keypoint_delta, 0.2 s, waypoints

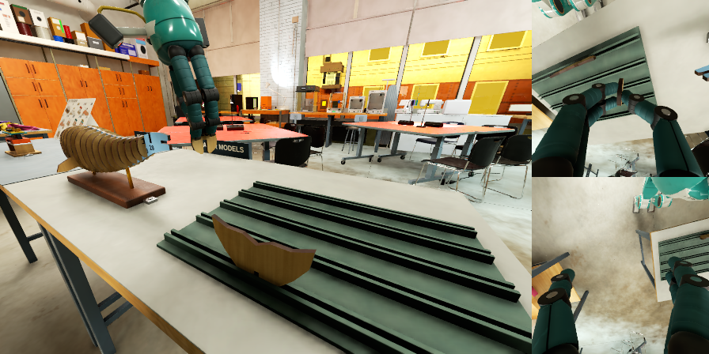R 368 -268 -172, 0 100 0, -75 0 66, 126, tips 0 -75 146, 12 74 147, -12 74 147. L -97 30 299, 17 99 3, -57 7 82, 0, tips 0 8 144, 12 -9 146, -12 -9 146. Base. Head 41 20. Camera 1064, 0 34 94, 100 0 0

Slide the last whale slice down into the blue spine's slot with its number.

R500500500501500500501500500 L454484535493500503498500508t500478488i500519491m500519491 B500500500 E500500
